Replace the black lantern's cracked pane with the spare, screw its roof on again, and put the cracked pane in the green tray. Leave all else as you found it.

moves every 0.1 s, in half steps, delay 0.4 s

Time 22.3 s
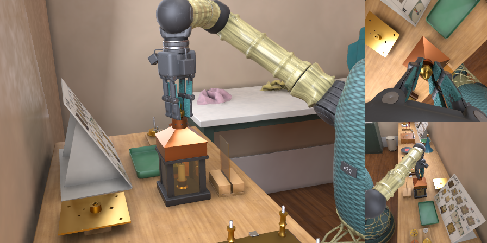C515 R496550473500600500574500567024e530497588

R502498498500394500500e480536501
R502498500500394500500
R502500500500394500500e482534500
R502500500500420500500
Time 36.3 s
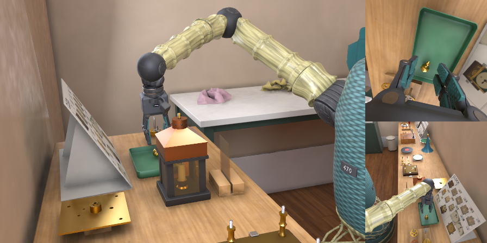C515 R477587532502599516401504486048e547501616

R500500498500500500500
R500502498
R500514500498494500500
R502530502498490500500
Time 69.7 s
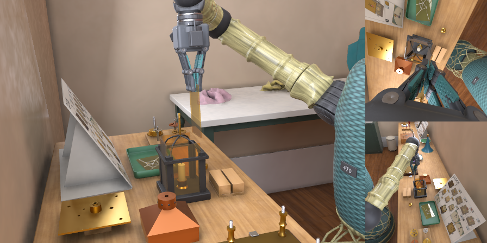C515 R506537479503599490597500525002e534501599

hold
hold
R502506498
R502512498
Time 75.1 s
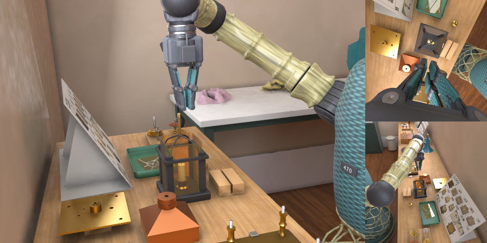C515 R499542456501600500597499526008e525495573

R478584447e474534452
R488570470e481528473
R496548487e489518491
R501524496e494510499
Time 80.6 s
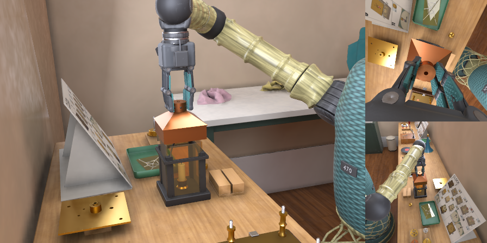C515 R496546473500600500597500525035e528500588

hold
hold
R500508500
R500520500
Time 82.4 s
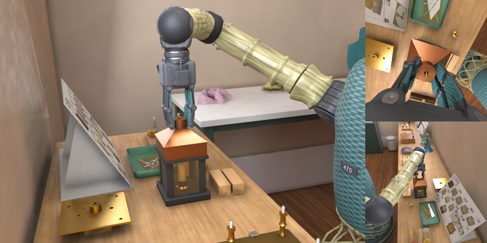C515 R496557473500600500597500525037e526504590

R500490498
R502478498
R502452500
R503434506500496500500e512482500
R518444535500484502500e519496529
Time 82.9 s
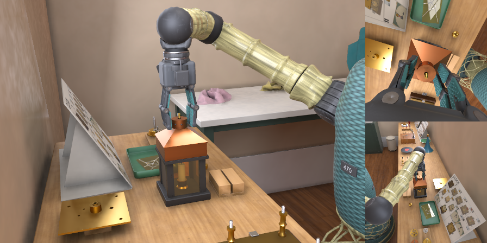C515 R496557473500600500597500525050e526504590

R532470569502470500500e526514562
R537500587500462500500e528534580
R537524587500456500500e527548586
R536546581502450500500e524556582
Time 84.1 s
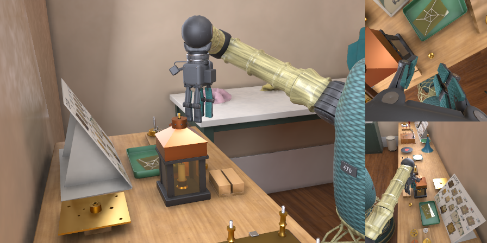C515 R511565506500600500553500585050e538522621

R502542502500486500500
R502518498500494500500
R500504498
hold
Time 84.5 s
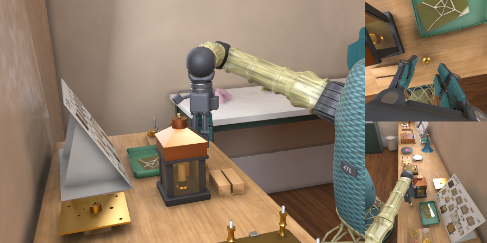C515 R513583510500600500526500597050e539534627

hold
R500514498500500500494
R500532498
R500550500
R500558500
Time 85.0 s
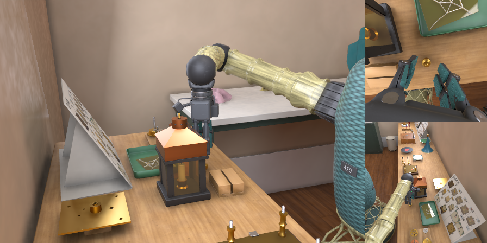C515 R513589510500600500519500598050e539536628

R500548500e496524503
R500530500
R502514500
hold
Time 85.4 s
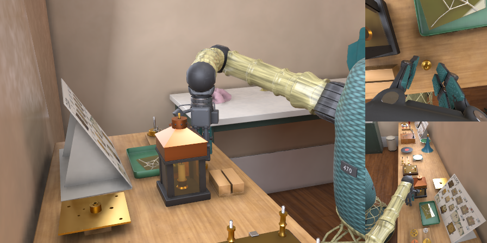C515 R513596510500600500519500598044e538538628

hold
hold
R500500498500500500460
R500500498500500500460
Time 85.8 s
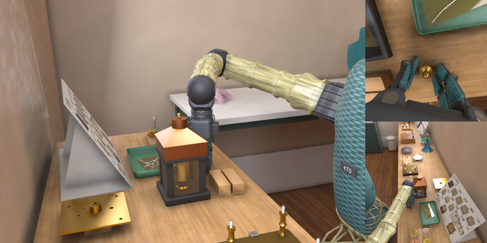C515 R513603510500600500519500598044e538541628

R500500500500500500460
R500498500500500500469
hold
hold
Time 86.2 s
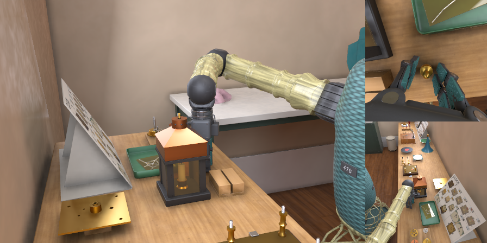C515 R513603510500600500519500598044e538541628

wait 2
R500486500
R500466498
R500440498500492500500
R501420496500484500500e503474494
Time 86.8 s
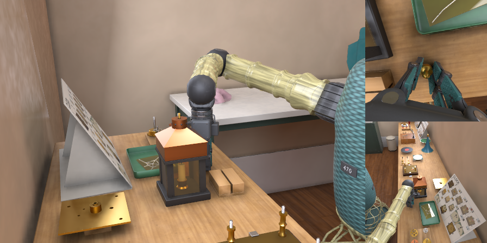C515 R513603510500600500519500598024e538541628

R499410492500478500500e499472490
R495406489502476500500e496464483
R492406483502472500500e491462477
R491406477500470500500e488462470
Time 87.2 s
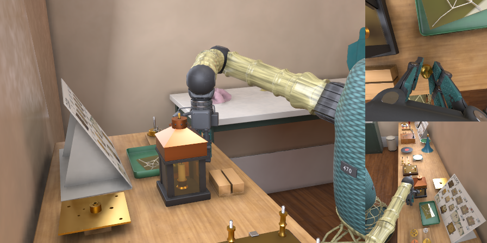C515 R513594510500600500515500599024e538538628

R488410470500470500500e484460464
R486412464500468500500e479460457
R481416455502468500500
R478426447502468500500
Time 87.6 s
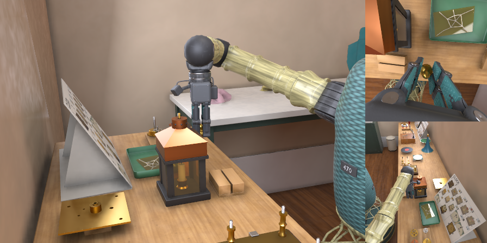C515 R511573507500600500495500600024e538531625

R474434438500470500500
R471442430500470500500e465468429
R468456421500472502500e463470423
R466474419500476502500e479454425
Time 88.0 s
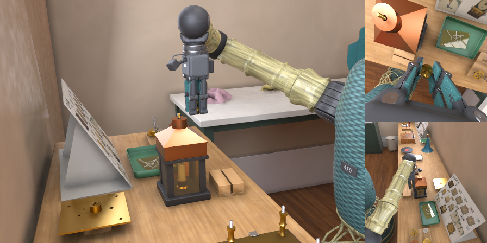C515 R508554499500600500471500596024e533522615

R471494428500480502500e484462435
R477512441498486502500e482486451
R486522468498492500500
R493518491
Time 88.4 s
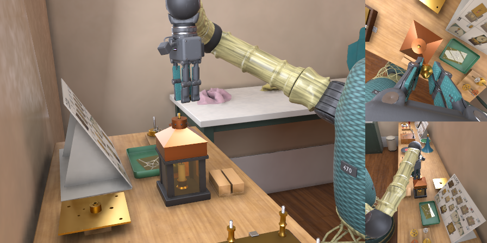C515 R501542483501600501451500587024e526514599

hold
hold
R502500500
hold
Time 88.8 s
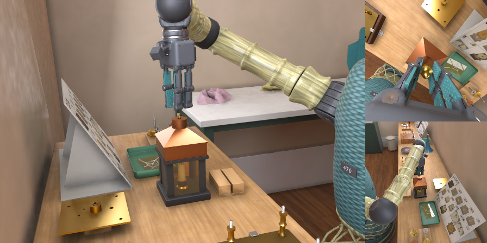C515 R496545472501600500442500582024e522509588

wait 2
R500504500
R500508500
R500510498500490500500
R500510498500480500500
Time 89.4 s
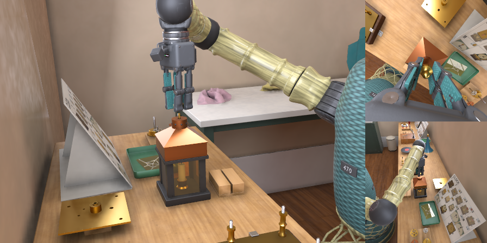C515 R496545472500600500443500582024e522509588

R500508500500472500500
R500510500500466500500e492518501
R500514500500466500500e490522501
R500518500500470500500e490520501
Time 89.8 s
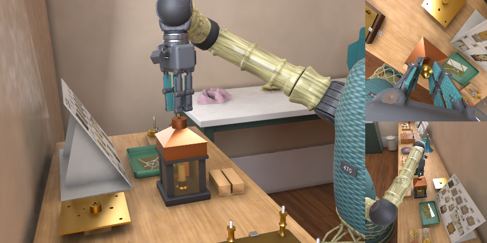C515 R496547473500600500442500581024e522510588

R500522500500482500500
R498526500
R498526500500498498500
hold
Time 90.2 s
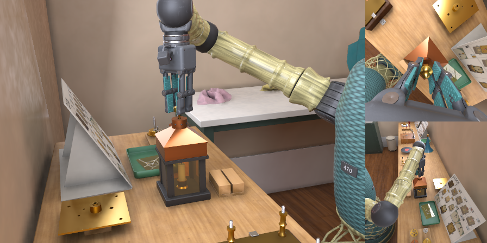C515 R496547472500600500423500564024e520513588

hold
R498514500
R498504500502504498500
R498498500500524500500
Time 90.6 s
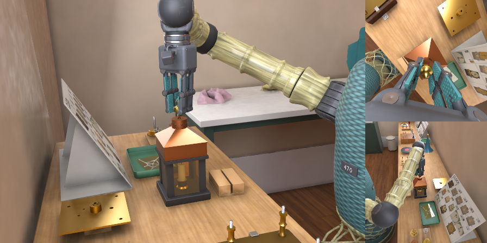C515 R497547472499600500418500558024e520513588

R500494500500542500500
R502492498500544500500e508486501
R502496498500538500500e504490499
R500498500500522500500
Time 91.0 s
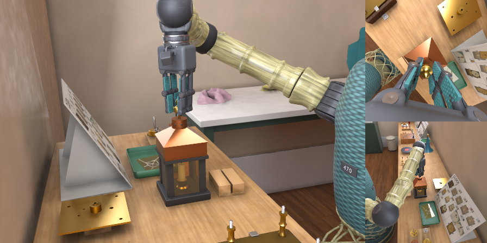C515 R496547473500600500420500560024e520513588

hold
hold
hold
R500498500
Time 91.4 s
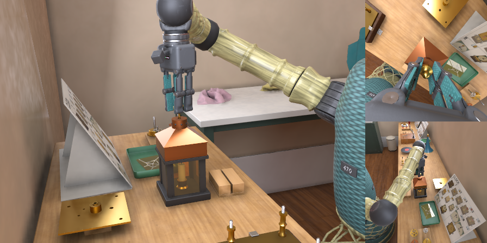C515 R496547472500600500440500580024e522510588

hold
R500502500500492500500
R500506500500480500500
R500508500500472500500
R500508500500468500500
R500508500500466500500e492518501
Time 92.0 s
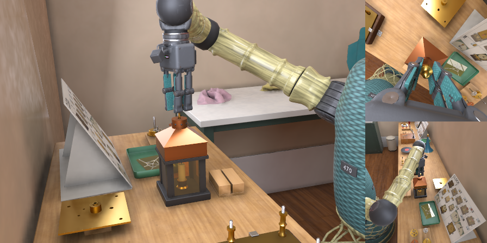C515 R496546473500600500442500582024e522510588

R500510500500470500500e490520501
R500510500500482500500
R500508498
R500506500
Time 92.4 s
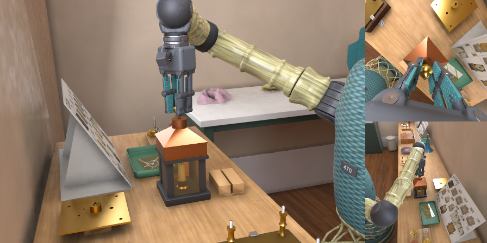C515 R496548473500600500428500569024e521512589

hold
hold
R500504500500544500500
R500502500500590500500e514474500
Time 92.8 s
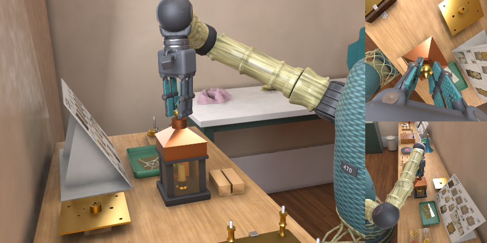C515 R496550473500600500418500558024e520515589

R500502498500606500500
R500502500500606500500e518466498
R500502498500606500500
R500502500500606498500e520466499
R500502498500608498500
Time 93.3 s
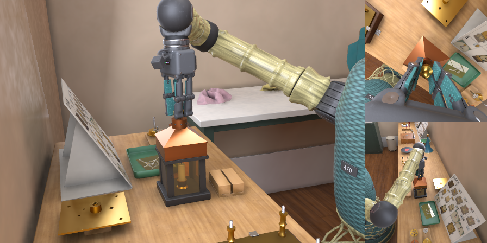C515 R496550473500600500450500586024e521512589

R500502498500606498500e521466497
R500502498500606500500
R500500498500606500500e525462495
R500500498500606500500
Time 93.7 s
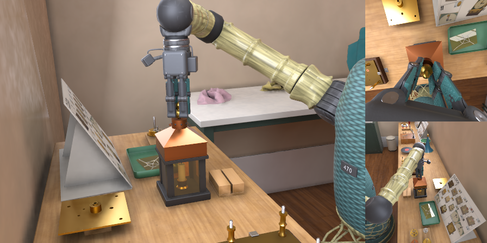C515 R496550473500600500519500598024e526504589

R500500498500604498500e525462493
R500500498500606500500
R500500498498608500500e532458490
R500500498498610500500
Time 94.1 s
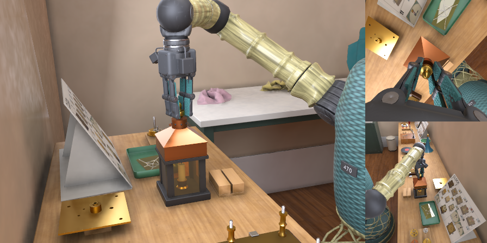C515 R496550473500600500590500545024e531495588

R500500498500610498500e534456484
R500500498500610498500
R500500498500610500500e539452479
R500498498500612500500
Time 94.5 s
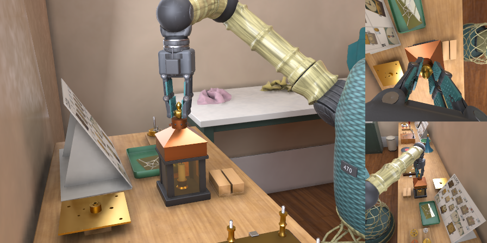C515 R496550473500600500594500465024e538486586

R500498498500612500500e544450469
R500498498500612500500
R500498498498610500500e552448458
R501498496500608500500
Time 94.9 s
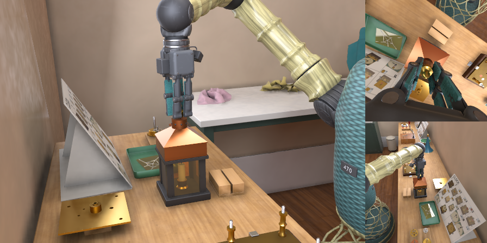C515 R496550473500600500545500411024e546475581

R501498496500610500500e555448446
R501498496500610500500
R500498498500610500500e559452435
R501498496500610500500
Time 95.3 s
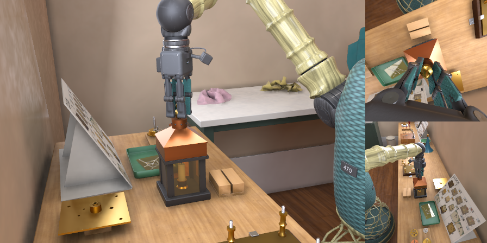C515 R496550473500600500453500412024e557464573

R501498496500610500500e562460421
R501498496502612500500
R501498496502610498500e562470409
R500498498502588498500
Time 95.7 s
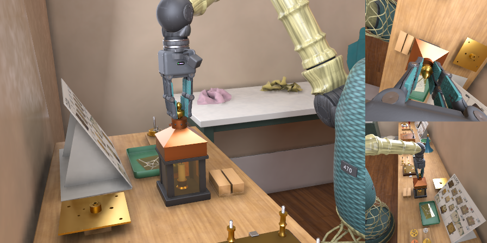C515 R496549473500600500403500478024e570453560

R500498498500544500500
R500498498500512500500
hold
hold
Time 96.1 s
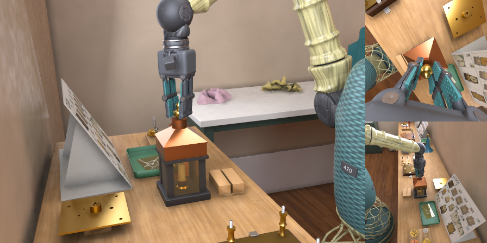C515 R496549473500600500418500557024e583445542

R501500496500498500513
hold
hold
R500500500
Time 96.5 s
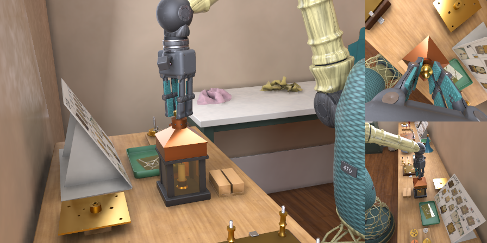C515 R496549473500600500425500567024e587443536

R500500500500478500500e485504524
R502500500500432500500
R500500502500400500500e443526586
R500500502500390500500
